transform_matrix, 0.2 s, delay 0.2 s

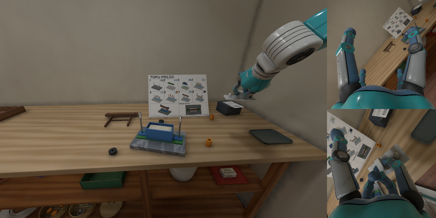R 354 -536 241, 50 -51 -70, -50 48 -72, 59, tips 0 -89 114, 11 0 125, 0 -17 79, -11 0 125. L 343 319 389, 59 -80 -7, -80 -59 5, 126, tips 0 73 123, 73 0 123, 0 -73 123, -73 0 123. Base. Head -31 24. Camera 154 -48 361, 78 -47 -41, -52 -85 0
right matrix: -0.704 -0.501 0.503 0.354 -0.710 0.485 -0.511 -0.536 0.012 -0.717 -0.697 0.241; gripper: 0.059; thumb: 0.000 -0.089 0.114; index: 0.011 0.000 0.125; middle: 0.000 -0.017 0.079; ring: -0.011 0.000 0.125
left matrix: 0.083 -0.802 0.591 0.343 -0.028 -0.595 -0.803 0.319 0.996 0.050 -0.072 0.389; gripper: 0.126; thumb: 0.000 0.073 0.123; index: 0.073 0.000 0.123; middle: 0.000 -0.073 0.123; ring: -0.073 0.000 0.123
base: 0.000 0.000 0.000
head: -0.547 0.422

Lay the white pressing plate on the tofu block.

right matrix: -0.680 -0.516 0.521 0.403 -0.734 0.474 -0.487 -0.454 0.004 -0.713 -0.701 0.259; index: -0.001 0.000 0.119; middle: 0.000 -0.017 0.080; ring: 0.001 0.000 0.119
left matrix: 0.083 -0.802 0.591 0.343 -0.028 -0.595 -0.804 0.319 0.996 0.050 -0.072 0.389
